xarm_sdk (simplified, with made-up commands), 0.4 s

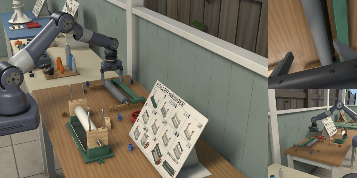R 629 179 114, -1 -4 -100, 100 3 -1, 100. Base. Camera -2 -1599 898, 36 84 -41, 92 -40 -1
arm.set_servo_cartesian([629.1, 179.1, 114.0, -179.6, 2.4, 91.7])
arm.set_gripper_position(769)
base.move(0.0, 0.0, 0.0)

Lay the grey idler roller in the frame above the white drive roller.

arm.set_servo_cartesian([653.4, 197.4, 105.1, -179.9, 0.1, 91.9])
base.move(0.2, -0.1, 0.0)
